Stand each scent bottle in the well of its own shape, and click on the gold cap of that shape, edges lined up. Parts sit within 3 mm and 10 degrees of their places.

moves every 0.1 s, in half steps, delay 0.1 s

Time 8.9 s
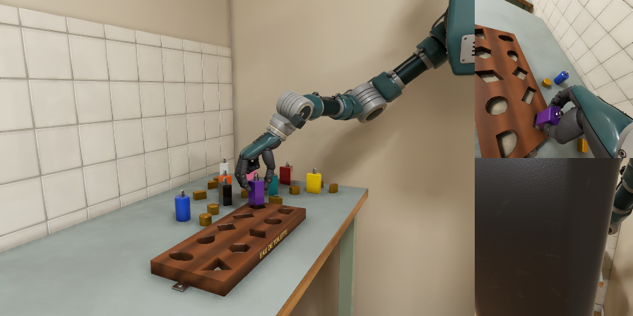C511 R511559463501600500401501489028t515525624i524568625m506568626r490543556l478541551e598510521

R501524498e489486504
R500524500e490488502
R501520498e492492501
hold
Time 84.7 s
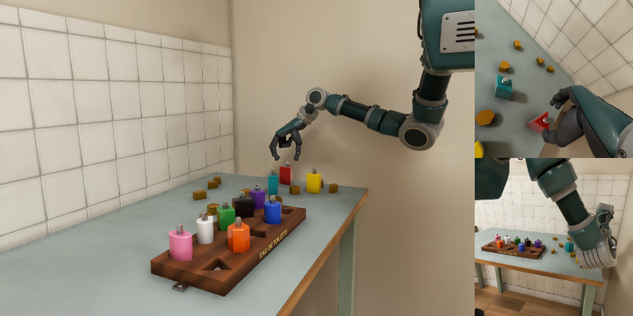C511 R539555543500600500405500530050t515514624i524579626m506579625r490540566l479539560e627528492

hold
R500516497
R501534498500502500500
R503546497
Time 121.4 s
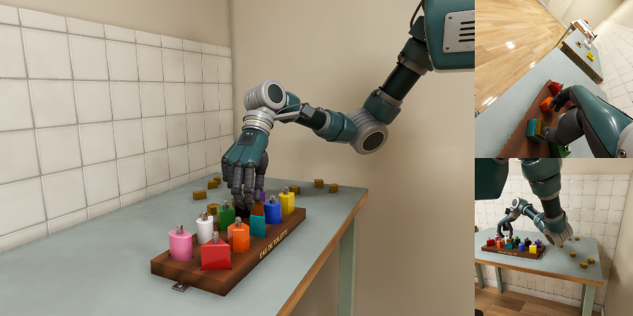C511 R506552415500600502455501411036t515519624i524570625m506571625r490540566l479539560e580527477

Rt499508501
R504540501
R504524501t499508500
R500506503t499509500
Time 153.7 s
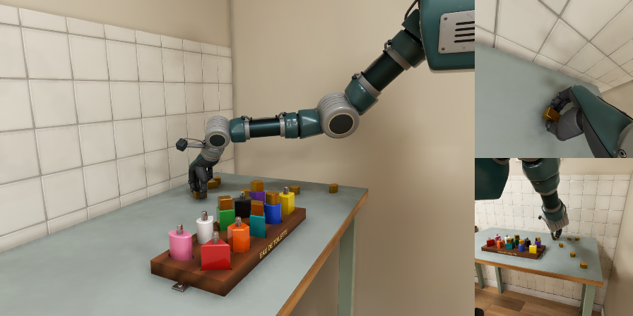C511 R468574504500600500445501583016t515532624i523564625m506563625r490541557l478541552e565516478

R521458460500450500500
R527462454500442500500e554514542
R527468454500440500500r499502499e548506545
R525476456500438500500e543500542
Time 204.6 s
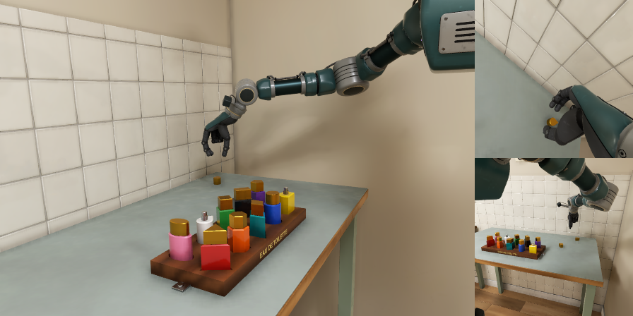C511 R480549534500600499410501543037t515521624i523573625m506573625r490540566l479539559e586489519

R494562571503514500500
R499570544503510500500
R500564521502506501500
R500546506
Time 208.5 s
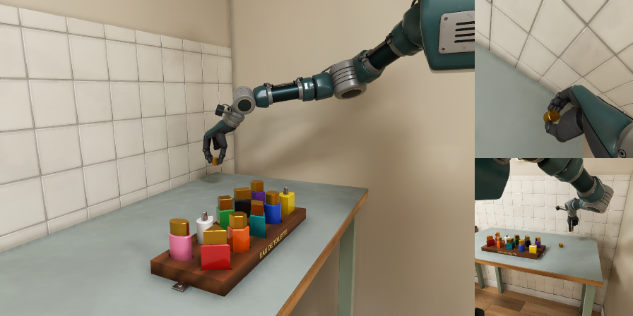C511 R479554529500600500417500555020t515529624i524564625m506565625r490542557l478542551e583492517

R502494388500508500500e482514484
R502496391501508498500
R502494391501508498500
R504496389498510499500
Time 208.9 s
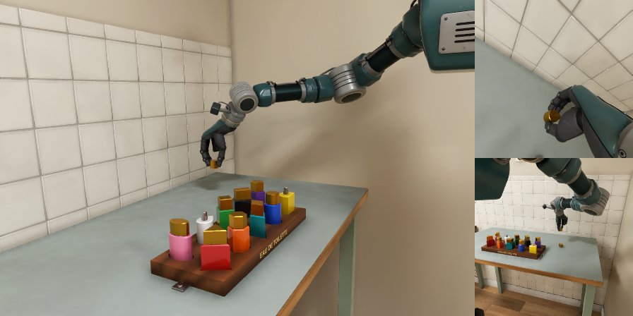C511 R480552506500600500420500561020t515529624i523564625m506565625r490542556l478542551e581495514

R504494389498510499500
R504494389500510500500e462518462
R501494389500508500500e457516458
R501496389500508500500e455516451
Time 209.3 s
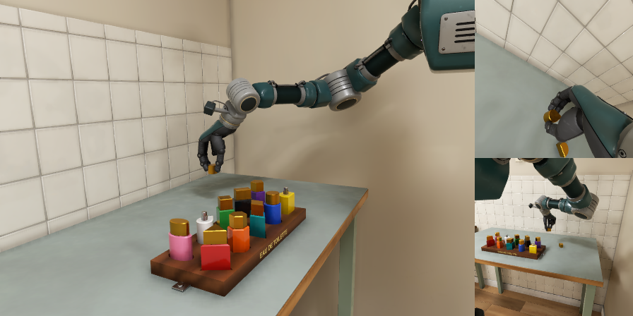C511 R481551480499600500426500567020t515529624i523564625m506565625r490542556l478542551e572501504

R504496389500510497500
R504496389501510498500
R504496389500508500500
R504496389500508500500
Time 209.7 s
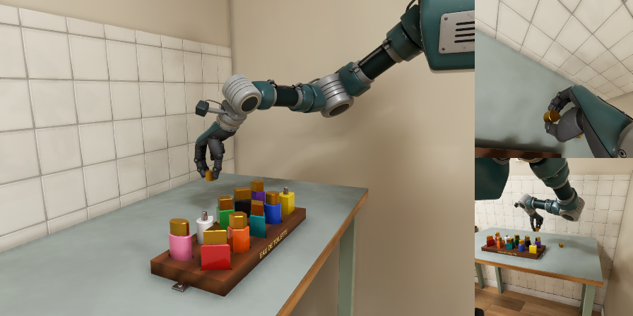C511 R481550460500600500430500571020t515529624i523564625m506565625r490542556l478542551e565504494

R502494391500508500500e457508428
R502496391498508499500e459504425
R502496391498506499500e458492426
R504498392500506500500e450472433
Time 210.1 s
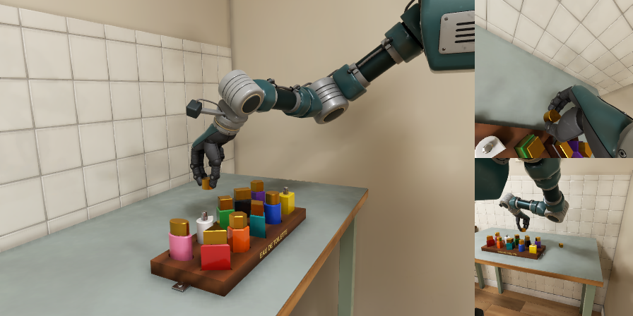C511 R482549437500600499434500576020t515529624i523564625m506565625r490542556l478542551e556506479

R504498398500506500500e446458440
R503500418e458462448
R503504439500502500500e476482455
R503512469
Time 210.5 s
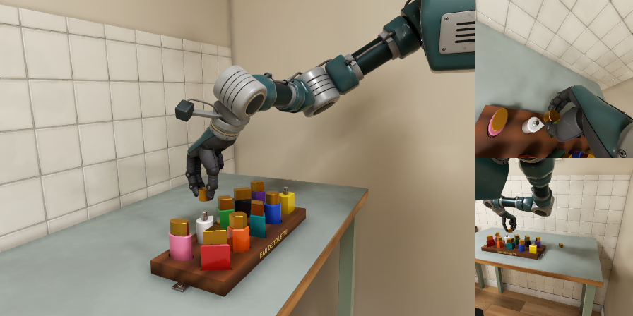C511 R482549416500600499437500578020t515529624i523564625m506565625r490542556l478542551e546500466

R504516490
R503512500
hold
hold
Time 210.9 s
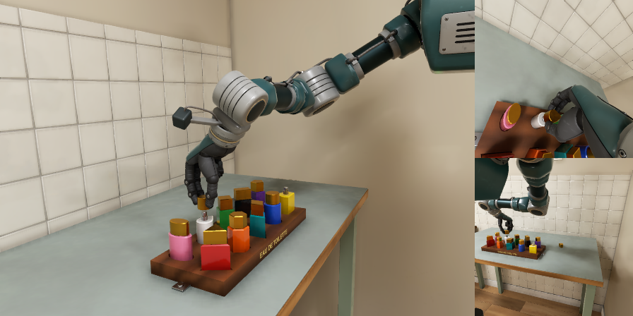C511 R483552412500600500438500578020t515529624i523564625m506565625r490542556l478542551e546500462

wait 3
R502500501
hold
R502500501
hold
hold
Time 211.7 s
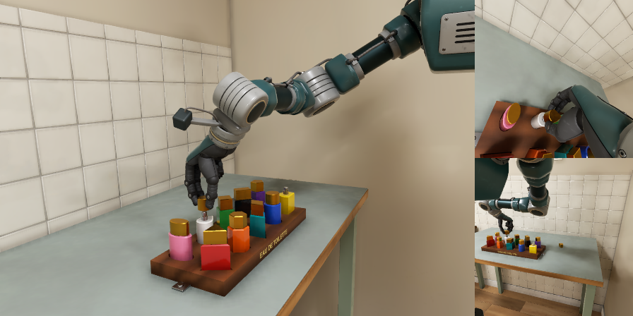C511 R482552413500600499438500578020t515529624i523564625m506565625r490542556l478542551e546500462

R502502501498496499500
R500508503498494496500
R500516503
R500522500498498499500
R501522498t500512497m500493497r500501499
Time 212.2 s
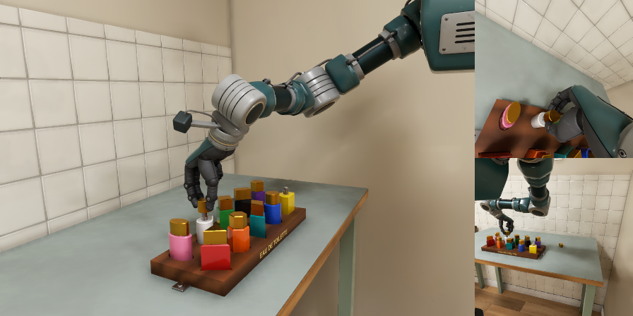C511 R482554413502600499436502576020t515529624i523564625m506565625r490542556l478542551e546501463

R503518500t500509498i499496499m500495498
R503512500t500503499i500499499m500498499r500501500
Rt500499500i500501500m500501500r500499500
Ri500502501m500502501
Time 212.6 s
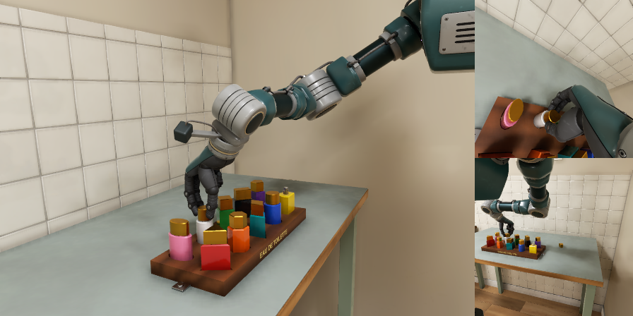C511 R482557413502600498435503576021t515528624i523564625m506564625r490543556l478542551e547502463

R503498500t500499500i500502501m500503501
R501486498t500498500i500503500m500503500
R501474498t500495500i500504500m500505500r500500502l500499501
R501470498i500504500r500500504
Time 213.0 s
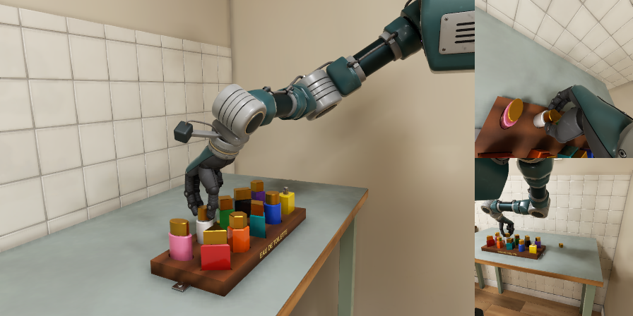C511 R482556413502600498435503576025t515527624i523567625m506567625r490542556l478542551e547502463

R503474500r500499503l501498505
R503484500i500502500r500499506l501499504
hold
Rr500500504l500500502
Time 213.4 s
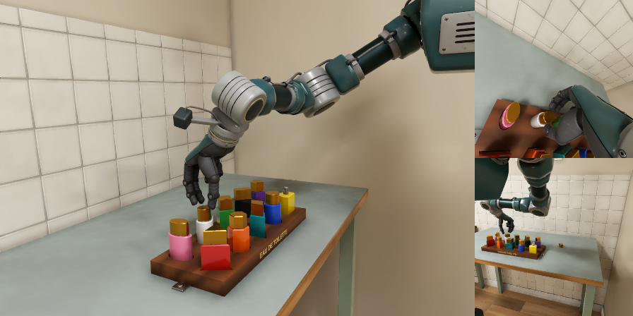C511 R482552413502600498435503576033t515523624i523571625m506571625r490541561l479539555e546501463

Rr500500502
R500498500r500500502l500500502
R495498506502500501500e496490505
R488498514503500503500l500500502
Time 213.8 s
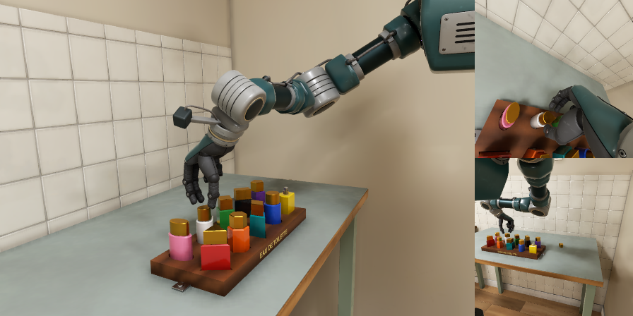C511 R482551413502600498435503576034t515522624i523572625m506571625r490540565l478540558e546501463

R486500519
R487502518502500501500
R491504513
R495506506502500501500
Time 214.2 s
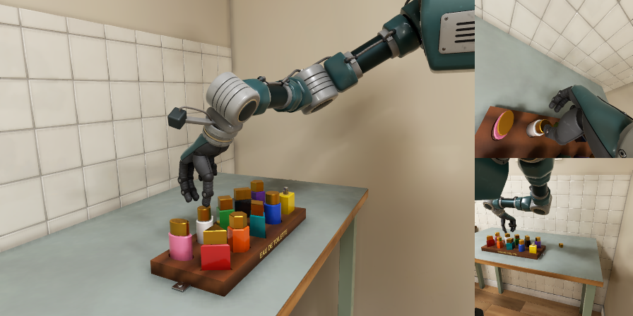C511 R479552417501600500435501576034t515522624i523572625m506571625r490540566l478539559e546499465

R499514502
R501520498
R503530500
R503538503t501500501
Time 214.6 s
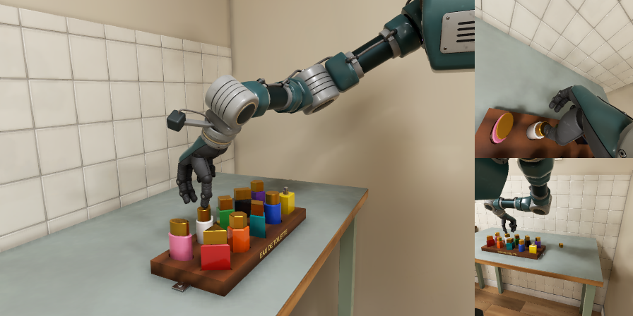C511 R478553417500600499435500576034t514523624i523572625m506571625r490540566l478539559e546499465

R503538503
hold
Rt503498502
hold
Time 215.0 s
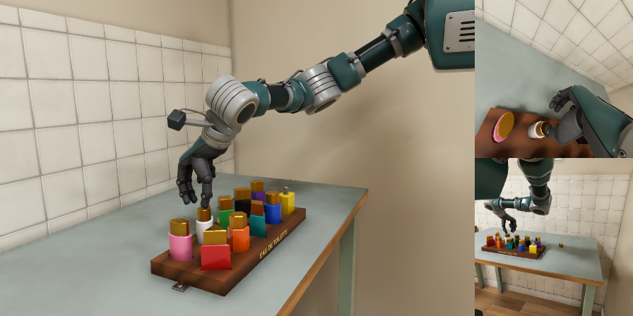C511 R478553417500600498435502576033t513524623i523572625m506571625r490540566l478539559e546500464

R503534503
R503520503t504497502
R503504505
R508488518503502503500t504497502
R514474533500504503500t503497501i500501500m500501500e506490539
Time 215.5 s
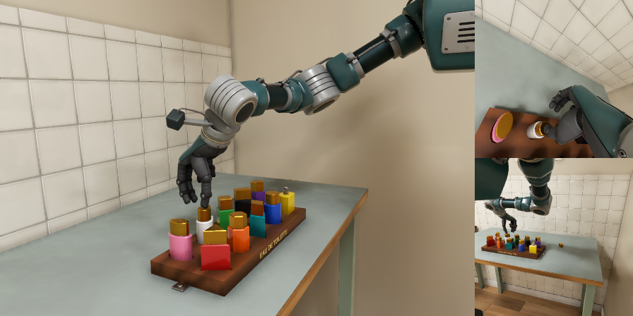C511 R478552418501600498435502576035t516521625i523572625m506571625r490540566l478539559e546500467

R523470559500508503500t500499500e507474565
R531478583499510502500t498501499e514470581
R532488597498514499500e528482583
R531494598500516500500t498501499e536494574
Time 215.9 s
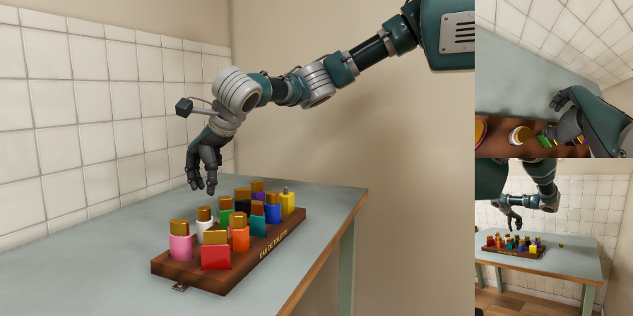C511 R482548430500600498439502579037t517520625i523572625m506572626r490540566l478539559e548496478

R531498598501518498500e540498567
R531498598501520498500e543498564
R531498598501520498500e544498559
R531500598503520500500e545496558
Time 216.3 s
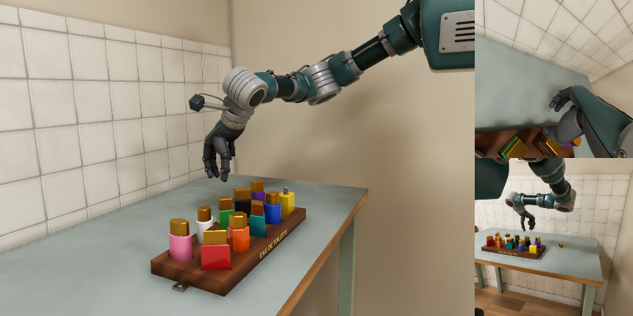C511 R488547452500600498450502586036t515521624i523572625m506572626r490540566l478539559e557495493

R531500598503522500500e546494553
R529500597501522498500e547492549
R531500596500520500500e547490546
R529504597502520501500e548490545
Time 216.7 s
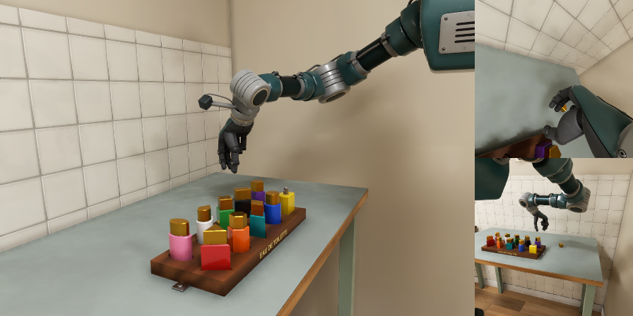C511 R495547476500600498466502594036t515521624i523572625m506572626r490540566l478539559e569493507

R529512597503518500500e548494539
R529522594501518498500e546496532
R527540585501516498500
R523558571502514501500
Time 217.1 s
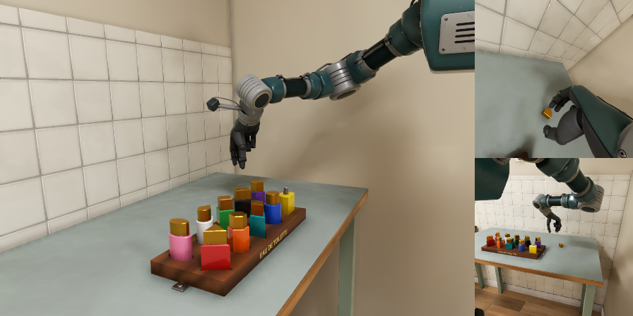C511 R500550494500600499477501597036t515521624i523573625m506572626r490540566l478539559e577492513

R516566548502510501500
R509564526502506501500
R505548510
R503530500
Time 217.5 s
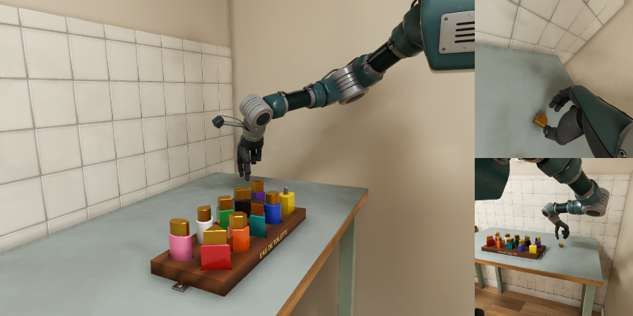C511 R504565506500600499485501599036t515521624i523573625m506572626r490540566l478539559e583497514

R501514498
R500504497
hold
hold
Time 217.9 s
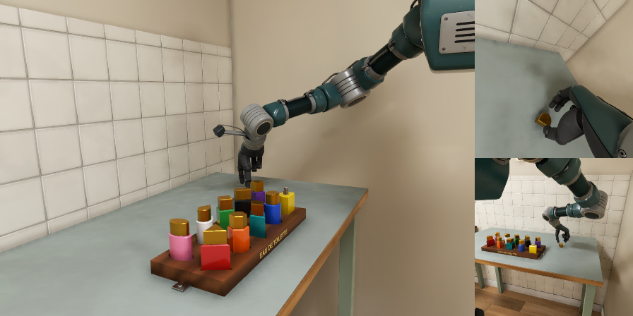C511 R504568507500600499485500599036t515521624i523573625m506572626r490540566l478539559e583498513

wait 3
R501498496
hold
hold
R500498497
hold
R500510497501502498500
R500530497
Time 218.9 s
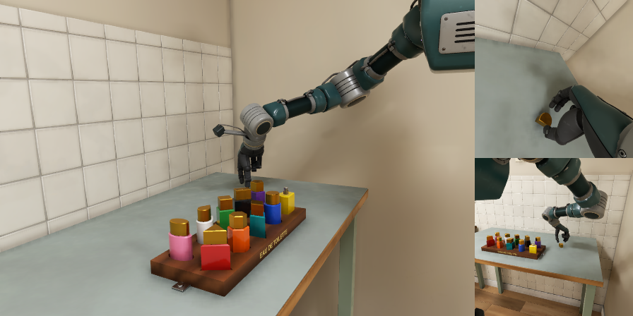C511 R504568506500600500485500599036t515521624i523573625m506572626r490540566l478539559e582498513

R501540496t500506500i500494500m500494500
R503534497t500511500i500489500m500488500
R501520498t500512500i500488500m500488500
R501508498i500492500m500495500
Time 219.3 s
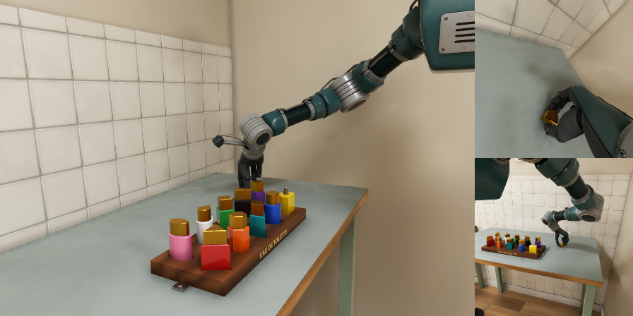C511 R504575506500600500485500599022t515528625i524565626m506565626r490540566l478539559e582501511

Rt501504498i500500499m500499498l501500500
Rt501510496i499498498m500497497r500500497l501500498
Rt502514495i499495497m500494496
Rt501513496m500494498r500500497l501500497
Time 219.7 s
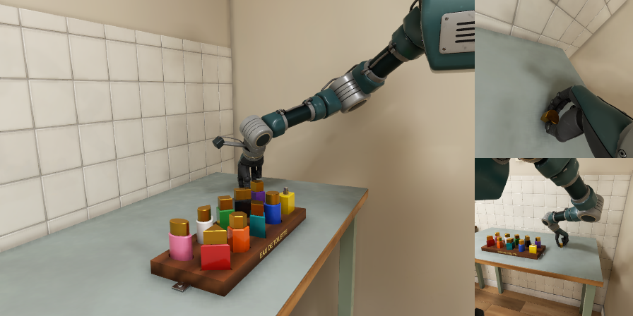C511 R504575506500600500485500599020t515529624i524564625m506564625r490540564l479540558e582501510

Ri499493498r500500497
Rt501512497m500494498l500500498
Rr500500497l500500498
hold
R503496497r500501497l500501498
R501476496
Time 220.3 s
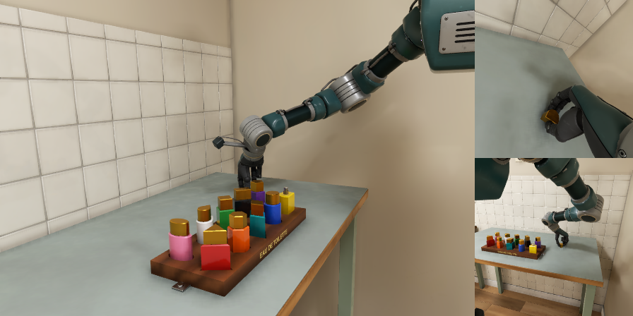C511 R504575506500600500485500599019t515530624i524564625m506564625r490540560l479540554e582502510

R502450491500496500500r500501498l500501498
R510424477499484502500
R518412458499470502500r500501498l500501498
R531420434500458500500e528466532
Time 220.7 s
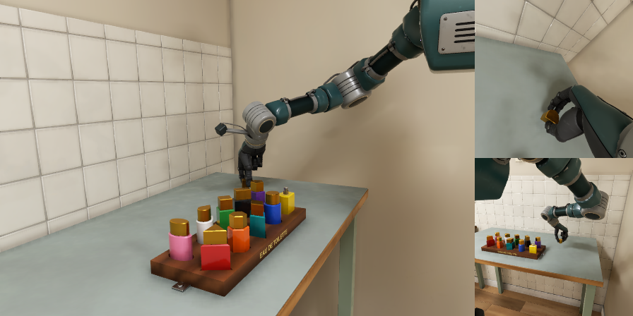C511 R505564503500600499478501598019t515530624i524564625m506564625r490541557l478541552e584498513

R537438415501450498500e525470527
R541458404500446500500r499501499e523480520
R544474398500444500500e522490514
R547484395500442500500e516496509
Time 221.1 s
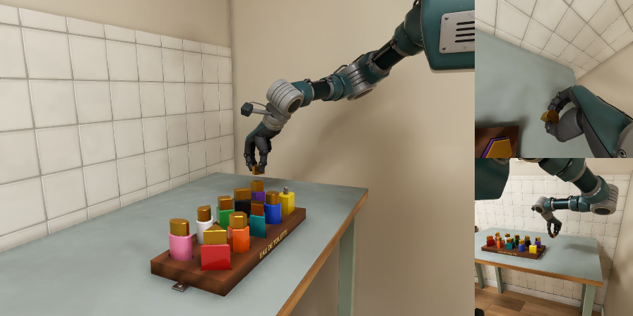C511 R513552486500600500444500583019t515530624i524564625m506564625r490542556l478542551e590493519

R547488395500444500500e510500504
R543490402500452500500e503504500
R539494409498460499500e495508493
R534498424498472499500e491512489
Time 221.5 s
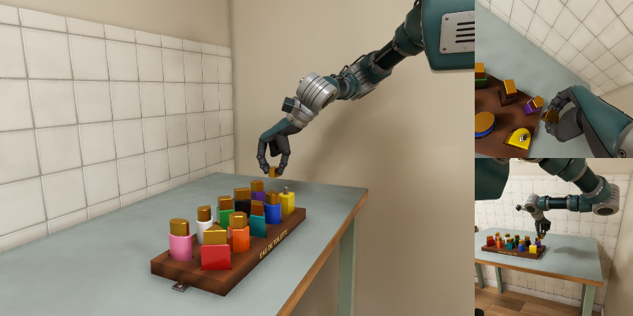C511 R523549465499600500417500556019t515530624i524564625m506564625r490543556l478542551e591493520

R527502441500482500500e491512489
R515510465500490500500
R506518484
R501514496
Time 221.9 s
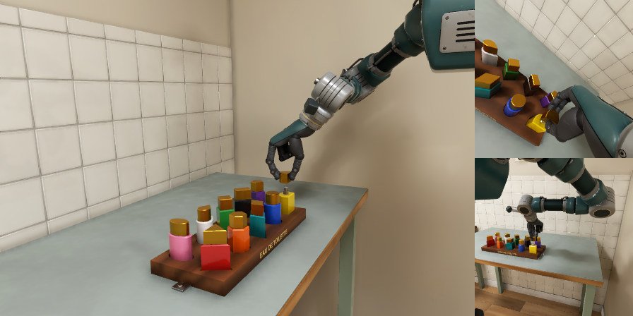C511 R528550455500600500411500545019t515530624i524564625m506564625r490543556l478542551e589495517

hold
hold
hold
R501512498
R502524501498500499500
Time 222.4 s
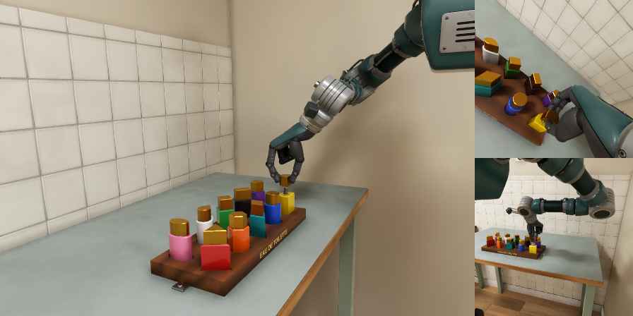C511 R528552454500600499411500545019t515530624i524564625m506564625r490543556l478542551e590496517

R503528500
R501524498t501510498i499495499m500496499
R500514497t500503500i500498500m500498500
R500506497t500499500i500501500m500501500
